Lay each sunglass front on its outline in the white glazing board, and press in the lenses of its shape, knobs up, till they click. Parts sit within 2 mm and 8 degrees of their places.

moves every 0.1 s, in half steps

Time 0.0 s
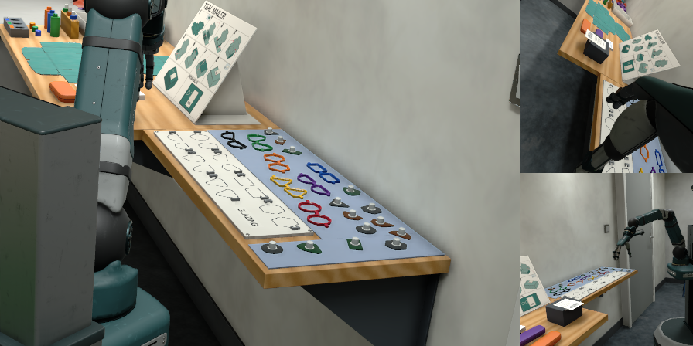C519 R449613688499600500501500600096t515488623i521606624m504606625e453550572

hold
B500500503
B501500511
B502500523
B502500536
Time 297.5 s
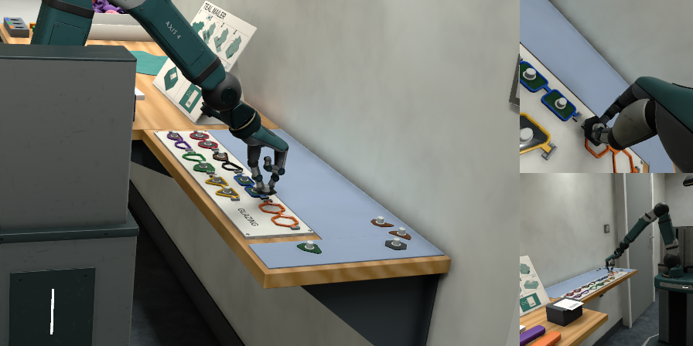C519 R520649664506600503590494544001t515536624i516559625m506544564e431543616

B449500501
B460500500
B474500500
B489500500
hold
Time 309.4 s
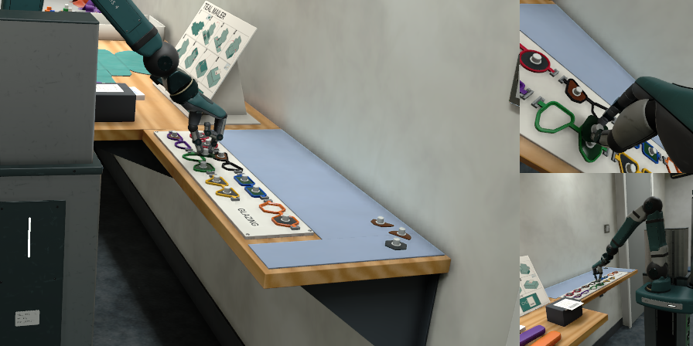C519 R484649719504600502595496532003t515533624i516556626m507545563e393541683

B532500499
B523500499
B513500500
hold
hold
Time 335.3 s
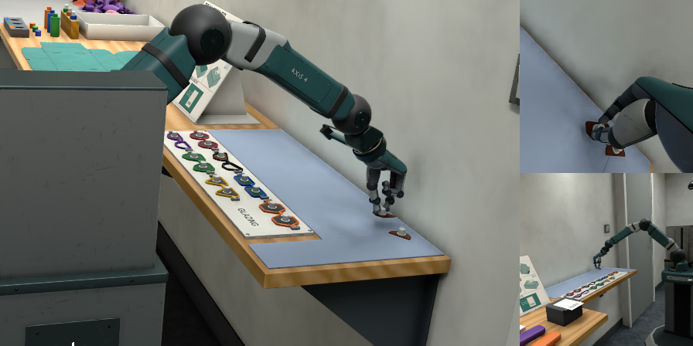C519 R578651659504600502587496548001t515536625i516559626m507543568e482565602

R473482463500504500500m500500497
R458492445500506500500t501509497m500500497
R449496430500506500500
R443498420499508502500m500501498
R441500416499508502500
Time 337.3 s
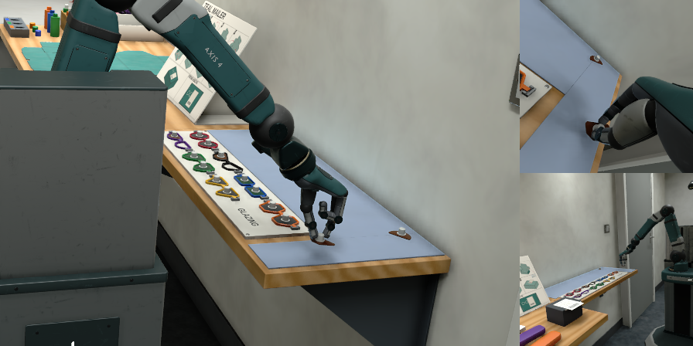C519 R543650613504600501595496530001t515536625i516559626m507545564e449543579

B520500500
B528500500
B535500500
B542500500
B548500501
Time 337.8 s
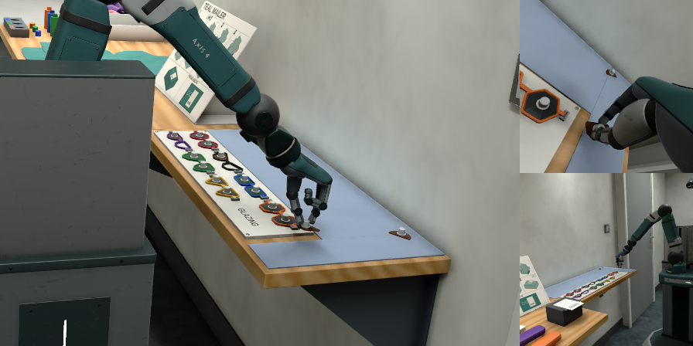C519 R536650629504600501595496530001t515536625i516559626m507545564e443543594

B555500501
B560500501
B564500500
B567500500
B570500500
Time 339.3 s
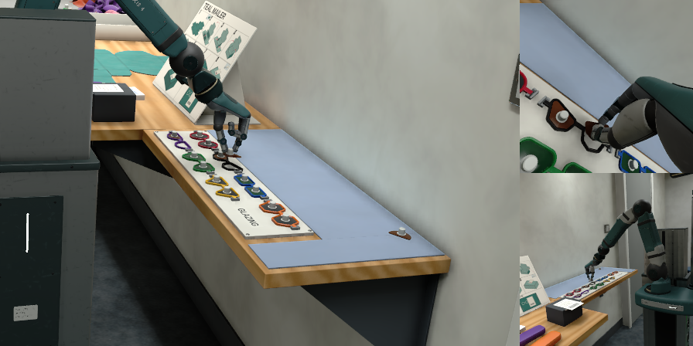C519 R497650726504600501595496530001t516535625i516558626m507545564e404543690

B540500500
B532500500
B525500500
B516500500
B508500500
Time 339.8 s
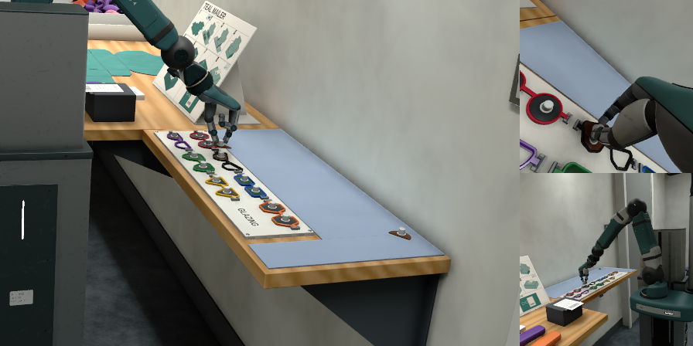C519 R492650739504600501595496530001t516535625i516558626m507545564e398543705

hold
hold
hold
R500500500
R501500494500502500500
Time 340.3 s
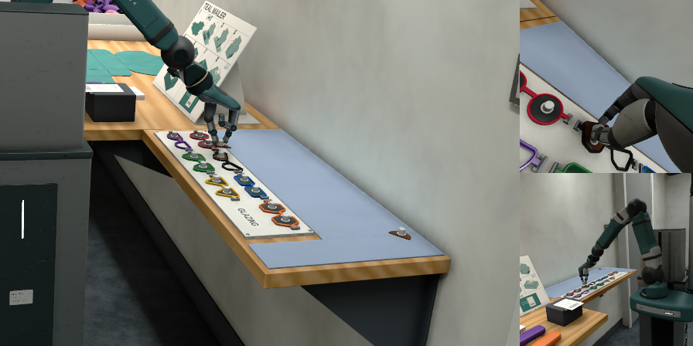C519 R492650739504600501595496530001t516535625i516558626m507545564e398543705

R505500484501504498500
R509500473502508497500
R515500460501510494500
R517500447502514492500
R520500440502516492500
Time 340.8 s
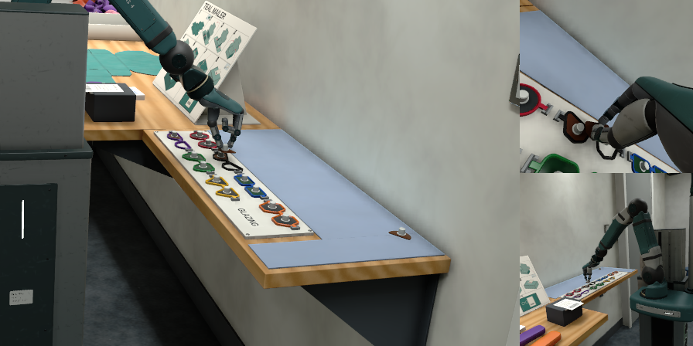C519 R496650729509600503597491521001t516535625i516558626m507545564e398543704

R519506444502514492500
R516514454501512494500
R510520468500508496500
R505522480
R503522490
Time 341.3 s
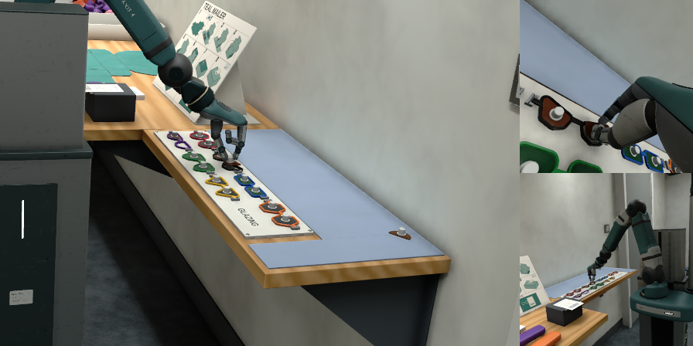C519 R499654721513599503598487513001t516535625i516558626m507545564e401544702

R502516497500502500500
R499508497
R498504499500500500500t500506498i501493498
Rt500502499i500498499
R500502500t500499500i500501500
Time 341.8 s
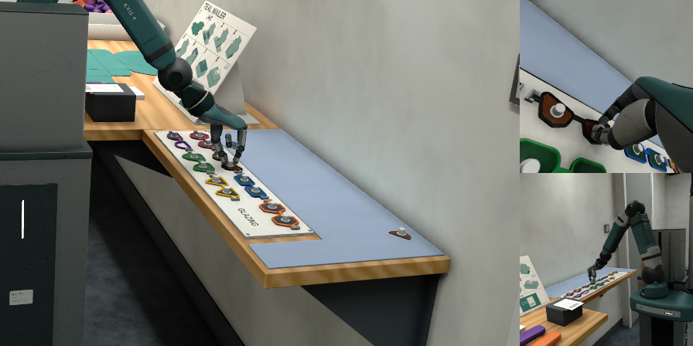C519 R499656720513599503598487513002t515535625i516559626m507545564e403544703

Rt500497500i499503500
Rt500495500i499505500
Rt500491500i499508499m500501503
Ri500505499m499500504
Rt500491500
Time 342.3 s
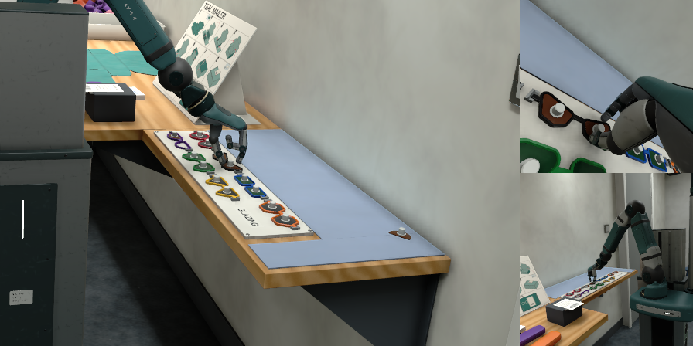C519 R499656720513599503598487513013t515528625i515567625m506545567e403544703

R500500500m500497505
R500492500t499500500i500499500m500498505
R500486500t500503500
R504480500
R512478500m500501502
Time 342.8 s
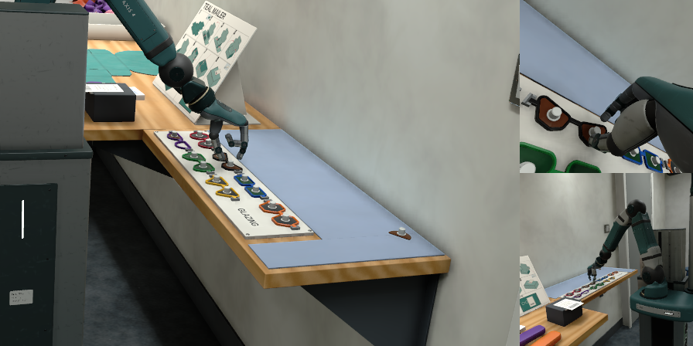C519 R500653720513599503598487513012t515527624i515566625m506542572e402544702

R521484501
R526494499
R521502501
R509504501
R503508499
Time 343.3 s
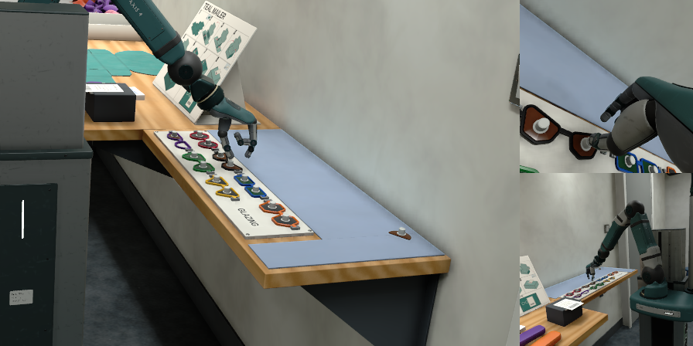C519 R504652720513599503598487513012t515527624i515566625m506543574e404545703

R501514498
R500518500
R498522499500500500500
R500526500
R500526500
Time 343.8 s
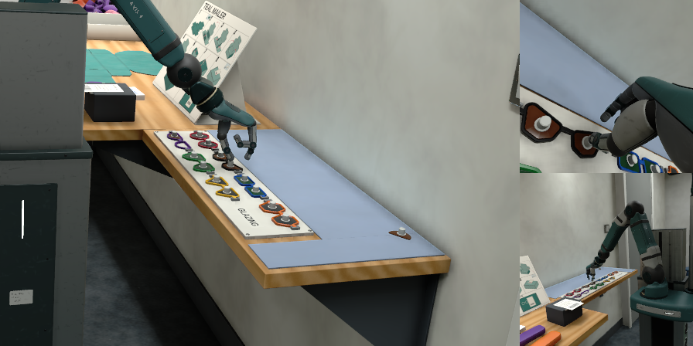C519 R504653720513599503598486513011t515529623i515566625m506543574e406545703

hold
R503526499
Rt500497502
hold
R503524499
R503520499
R501514498t501496501
R501504498t501496501
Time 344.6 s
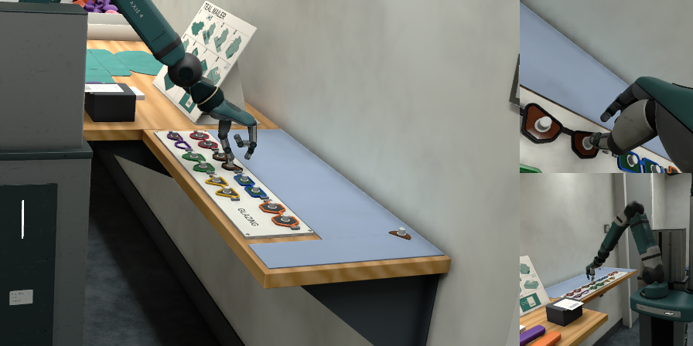C519 R504653721513599503598487513011t515529624i515566625m506543574e405545703

R499494497
R495486497500500500500
R489482496499500502500t500499500
R477490491498500508500t500501499
R468500490497500512500t500502499
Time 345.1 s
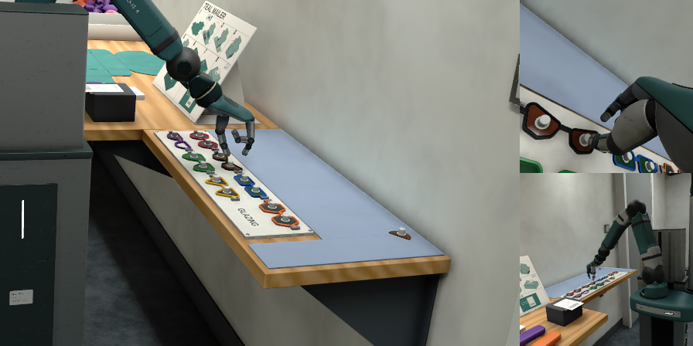C519 R501650719510599502599490513014t515526625i515566625m506543574e401544702

R470502491498500511500
R479502492498500508500
R489502496
hold
R500500500
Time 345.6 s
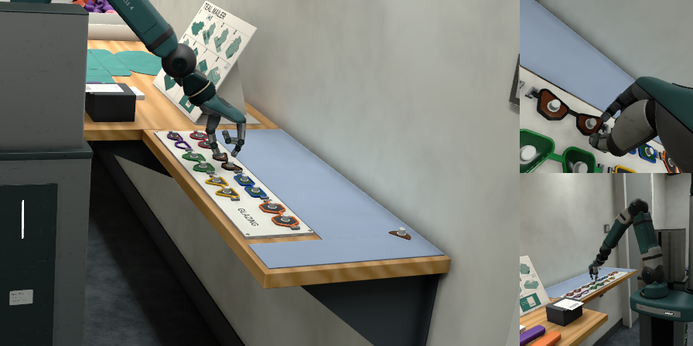C519 R496651718504600500599496513012t515527624i515566625m506543574e398543702

hold
R503500499
R512500500498498499500
R525500501497496498500
R550500502492492498500
R573502502488486497500
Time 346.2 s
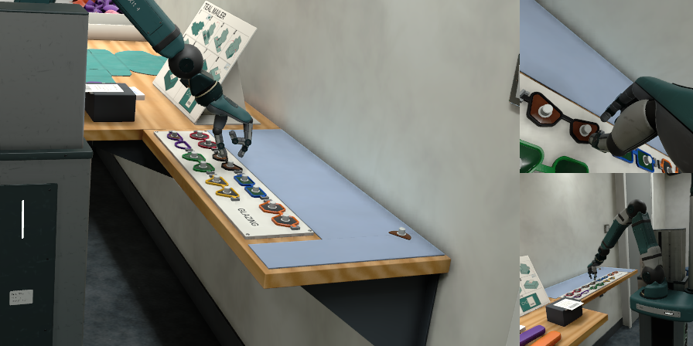C519 R502651718505600498599495516012t515527624i515566625m506543574e403544702

R592502501486484496500
R603500503485482494500
R608500502484480492500
R610500503482480491500
R610500503481480493500
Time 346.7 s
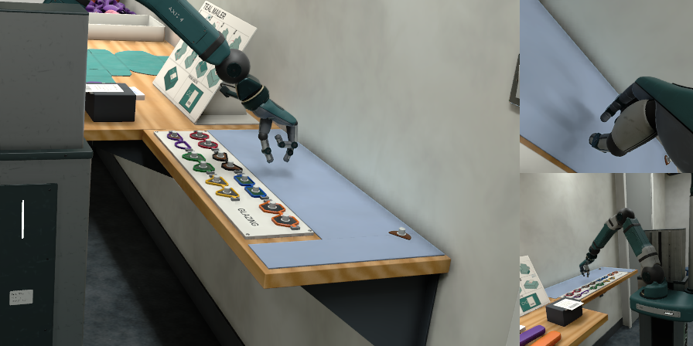C519 R529651718511598484594495533012t515527624i515566625m506543574e423553704

R607500501482480494500
R598500500484482492500
R583500501486484492500
R559500503491490495500
R537500501495494497500
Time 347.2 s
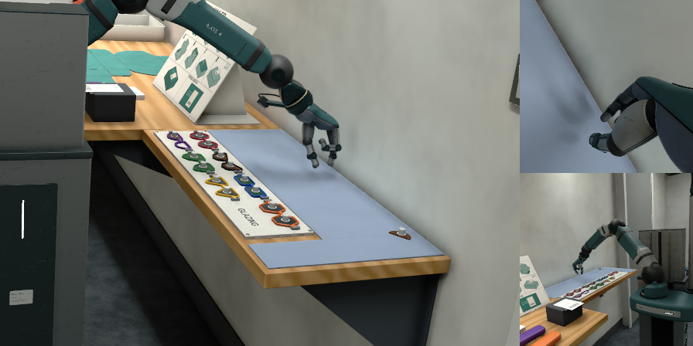C519 R553651718518595474588497548012t515527624i515566625m506543574e439566706

R516500500
hold
R500498500
hold
hold
B494500500
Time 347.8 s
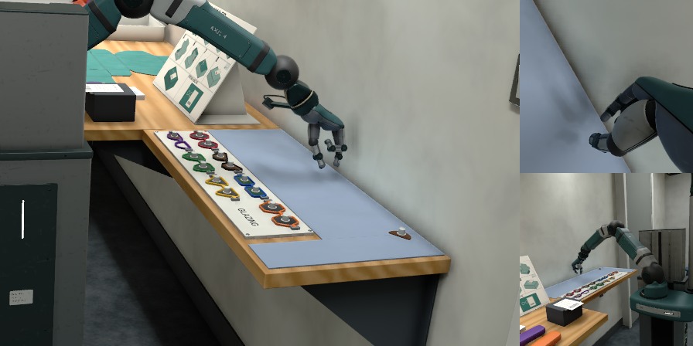C519 R555651718519594473587496549012t515527624i515566625m506543574e440567706

B484500499
B471500499
B460500498
B451500498
B443500497
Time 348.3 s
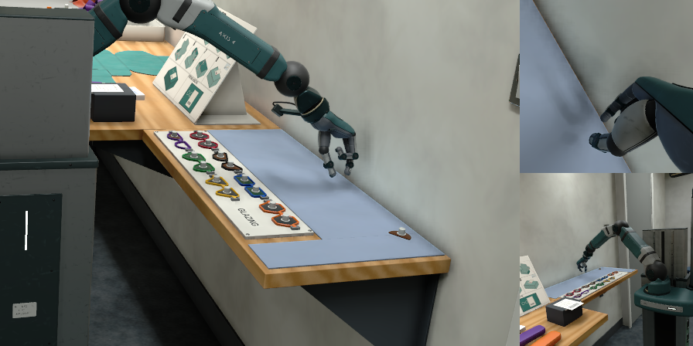C519 R561651702519594473587496548012t515527624i515566625m506543574e447567690

B438500497
B434500497
B433500497
B434500497
B438500497
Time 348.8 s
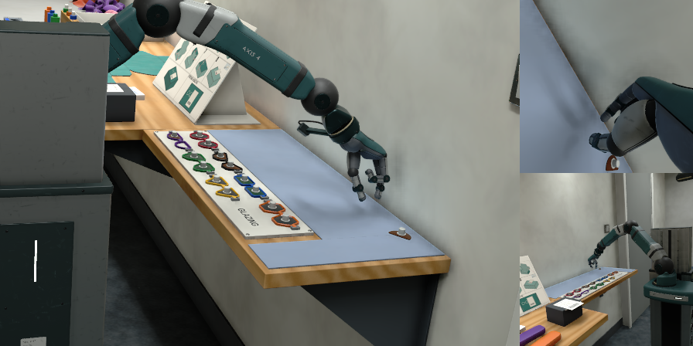C519 R574651668519594473588496547012t515527624i515566625m506543574e460567658

B444500497
B452500498
B461500498
B472500499
R499500502 B484500499
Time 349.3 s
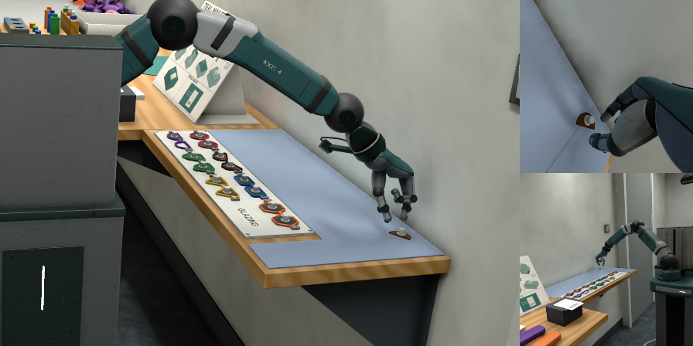C519 R583651645519594473588496547012t515527624i515566625m506543574e468567635

hold
hold
hold
hold
R504500505
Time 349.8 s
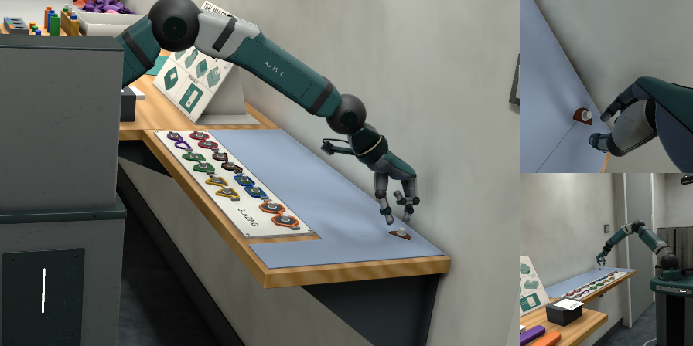C519 R584651643519594472588496547012t515527624i515566625m506543574e469567634

R509502512500498500500
R515506518500496500500
R519512523498496499500
R515518521500496500500
R510522515500498500500
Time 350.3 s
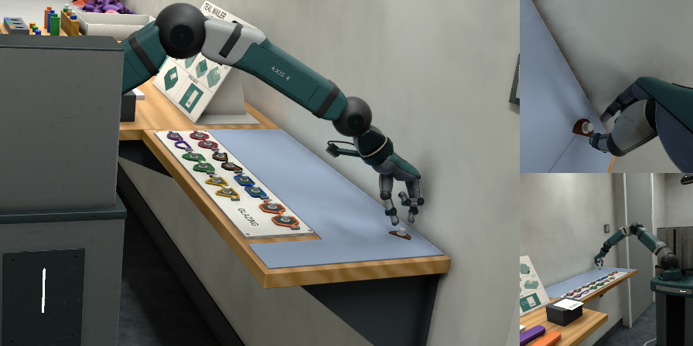C519 R587653648519594473587497549012t515527624i515566625m506543574e472571636

R503522507
R500520500
R501516498
R500510500t500504500i500496500
hold
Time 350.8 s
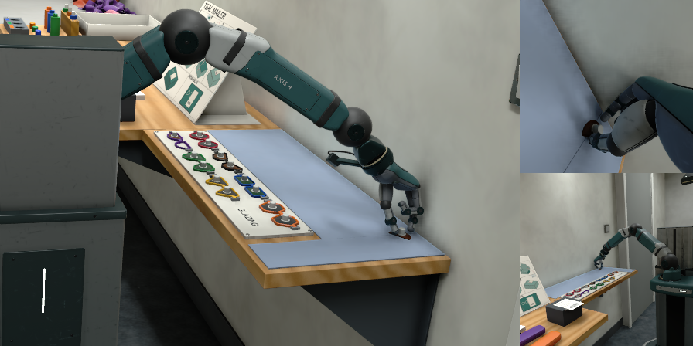C519 R588658649519594473587496549011t515528624i515565625m506543574e474573636

R500500500t500504500i500496500
Rt499504500i500495500
Ri500495500
Rt500503500i501495500
Ri500498500
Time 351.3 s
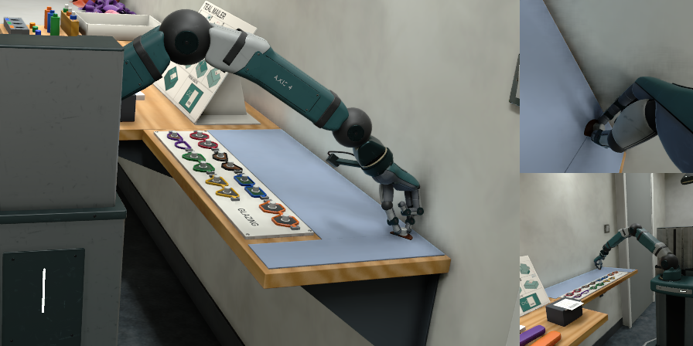C519 R588658649519594473587496549003t515533624i516559626m506543574e474573636

Rt501503499i501496499
Rt501507498i501493497m500500498
Rt501510497i502490496m500500497
Rm500500497
R500498500502502501500t501510497m500500497
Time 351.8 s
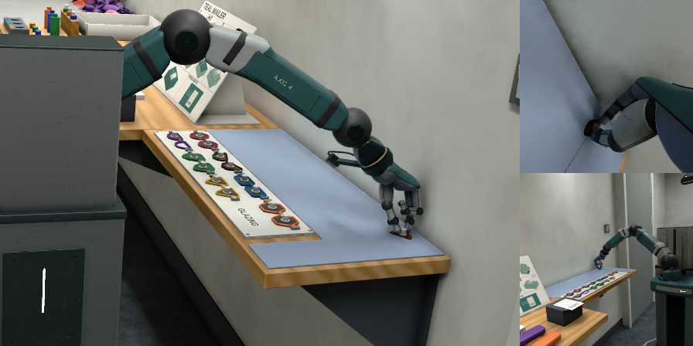C519 R588658649519594473587496549002t515534624i516557625m507543571e474573636

R500498500505508503500i501491497m500500497
R501498498511514504500m500500497
R502500497516522508500
R503500495521528508500m500500497
R503500495523530509500
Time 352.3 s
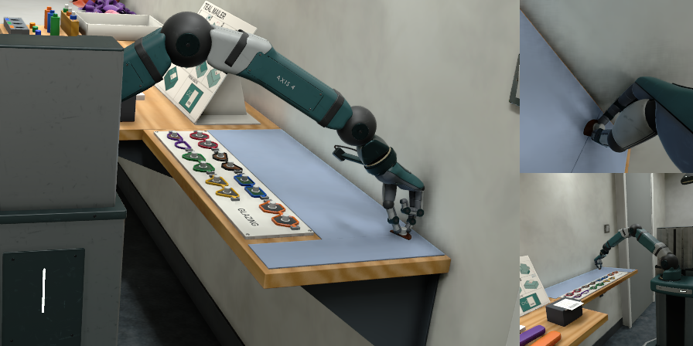C519 R588658648511598482594496535002t515534624i516557625m507544567e475574635

R502500497525532508500
R500500496525532505500t501510497m500500497
R500500496526532504500
R500500496524532503500
R499500495525532501500m500501499
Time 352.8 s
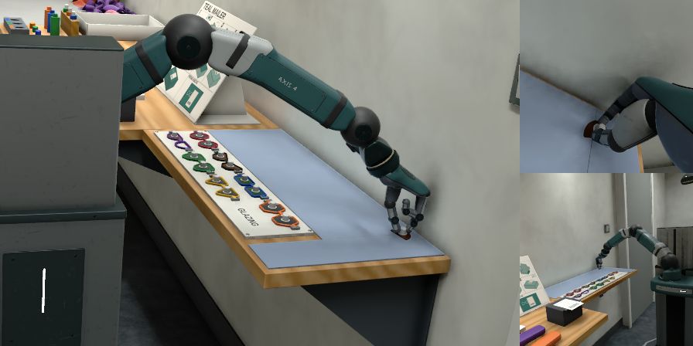C519 R588658648504600503600496505001t515534624i516558625m507544564e475575634

R499500495526532499500
R499502495527532498500
R499504495525532497500
R499502495524528495500
R496502495521524496500
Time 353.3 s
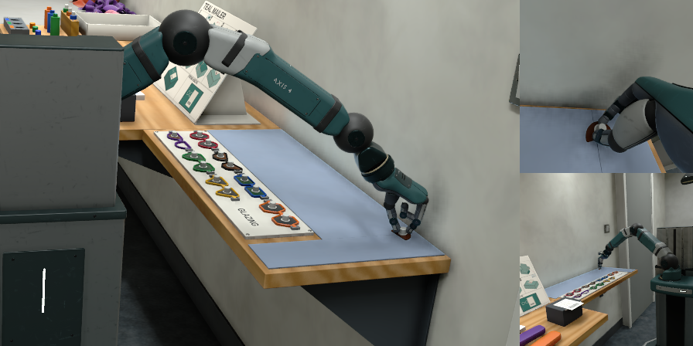C519 R588658648510596524597496475002t513534624i516557625m507545563e474572633

R498502496514516497500
R499502497508510498500t503507498i501493498
Rt501502499i500498499
Rt500499500i500501500
R498502499500500500500t500497500i499504500
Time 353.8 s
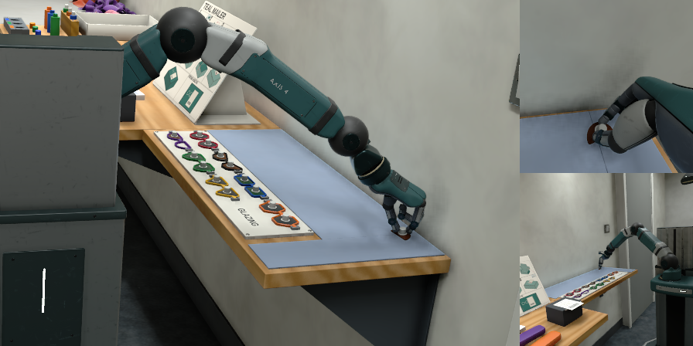C519 R588658647514594530594496467003t513533624i516558625m507545563e473572633

Rt500495500i499505500
Rt501494500i499507500m500500502
Rt502496500m500499507
Ri500503500m500499505
Rm500497505
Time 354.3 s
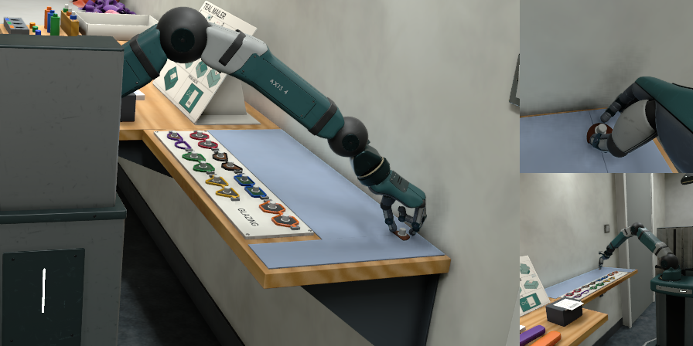C519 R588658647514594530594496467012t514528624i515566625m507544568e473571633

R500496500m500499504
R500490500
R497480498496496500500
R494472494492492502500m499501502
R491470492486488503500
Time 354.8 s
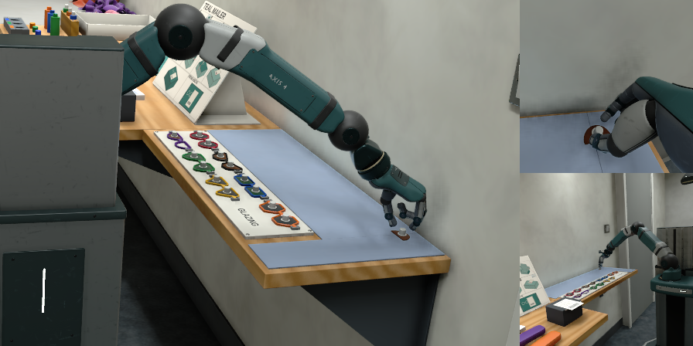C519 R587655647514595529595496469012t515527624i515566625m507543572e472570632

R488476488484484504500
R488486488484484504500m500501501
R490494489486486503500
R492498493489488503500
R495500497m500500501
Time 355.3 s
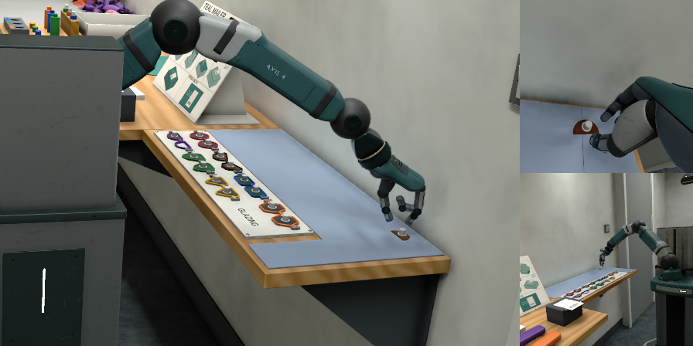C519 R584651643507598517598496483012t515527624i515566625m506544574e470568632

R497500498497496501500
hold
R500500500500500500500
hold
R501500503
R497500510500498500500
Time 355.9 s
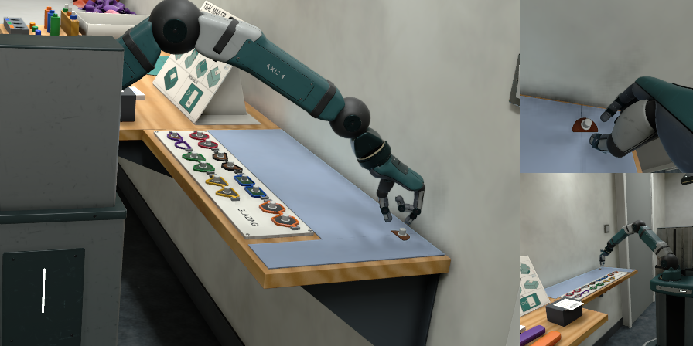C519 R584651643507598516599496484012t515527624i515566625m506543574e470568632

R492500521500496500500
R486498538500494500500
R483498548500492500500
R485498545500494500500
R489498531500496500500
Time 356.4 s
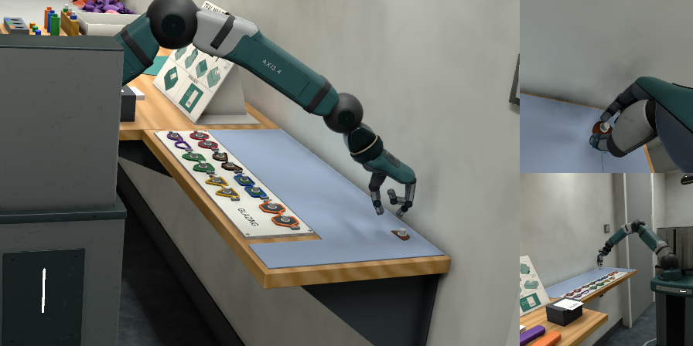C519 R581651652506599516599496489012t515527624i515566625m506543574e468566635

R495500516
R499500506
hold
hold
R499500502500500500500 B496500499
